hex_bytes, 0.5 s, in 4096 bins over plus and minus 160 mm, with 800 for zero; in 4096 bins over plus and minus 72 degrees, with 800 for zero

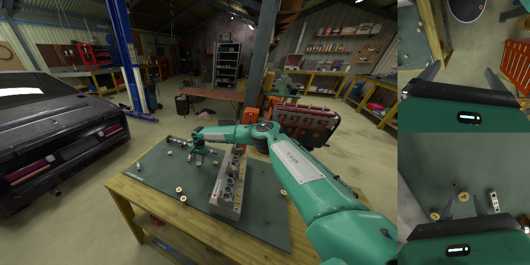R 2 611 638, 0 100 1, -93 0 37, 46. L -373 99 140, 0 100 -1, -64 0 -77, 110. Base. Head -16 32. Camera 672, 0 53 85, 100 0 0

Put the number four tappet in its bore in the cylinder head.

8017EE916800800800957800800800800800800000800800800800800
